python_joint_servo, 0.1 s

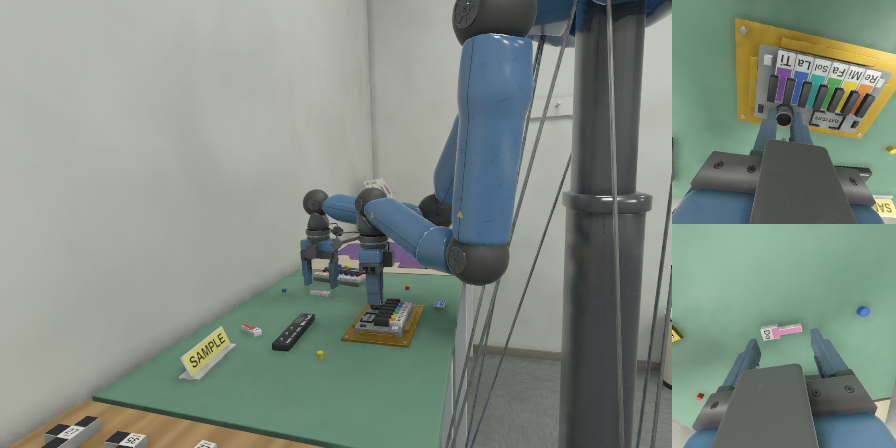R joints -10 15 88 0 -103 -72, 520 -137 835, 0 0 -100, 99 -14 0, 73. L joints -43 -1 110 0 -109 -137, 332 -16 844, 0 0 -100, 0 100 0, 22. Torso joints 700. Base. Camera 95 885 1161, 34 -93 -15, -94 -33 -5
right.servo_j([-0.176, 0.259, 1.538, 0.000, -1.795, -1.251])
right.gripper.move(0.073)
left.servo_j([-0.745, -0.020, 1.916, -0.002, -1.899, -2.399])
left.gripper.move(0.022)
torso.move(0.700)
base.move(0.000, 0.000, 0.000)

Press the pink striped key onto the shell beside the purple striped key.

right.servo_j([-0.176, 0.256, 1.537, 0.000, -1.789, -1.250])
left.servo_j([-0.747, -0.022, 1.917, -0.002, -1.898, -2.396])
left.gripper.move(0.014)
